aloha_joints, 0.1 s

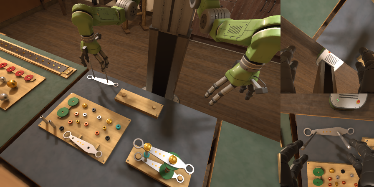R joints 7 -34 74 71 123 144 22, 421 -236 997, 0 0 -100, -9 100 0, 97, tips 18 -59 148, 18 54 149, -18 53 149, -18 -53 149. L joints 30 -23 89 50 112 158 -152, 422 395 1081, 0 0 -100, 59 -81 0, 126, tips 18 74 147, 18 -74 147, -18 -74 147, -18 74 147. Torso joints 835. Base. Camera 900 250 1540, -58 -27 -77, -43 90 1
[0.525, -0.400, 1.549, 0.881, 1.946, 2.753, -2.660, 1.00, 0.018, 0.074, 0.147, 0.018, -0.074, 0.147, -0.018, -0.074, 0.147, -0.018, 0.074, 0.147, 0.114, -0.585, 1.285, 1.231, 2.150, 2.506, 0.381, 0.77, 0.018, -0.059, 0.148, 0.018, 0.054, 0.149, -0.018, 0.053, 0.149, -0.018, -0.053, 0.149, 0.835, 0.000, 0.000, 0.000]

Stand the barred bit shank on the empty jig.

[0.525, -0.396, 1.547, 0.880, 1.947, 2.753, -2.659, 1.00, 0.018, 0.074, 0.147, 0.018, -0.074, 0.147, -0.018, -0.074, 0.147, -0.018, 0.074, 0.147, 0.113, -0.571, 1.239, 1.250, 2.179, 2.469, 0.410, 0.82, 0.018, -0.061, 0.147, 0.018, 0.060, 0.147, -0.018, 0.059, 0.147, -0.018, -0.059, 0.147, 0.835, 0.000, 0.000, 0.000]
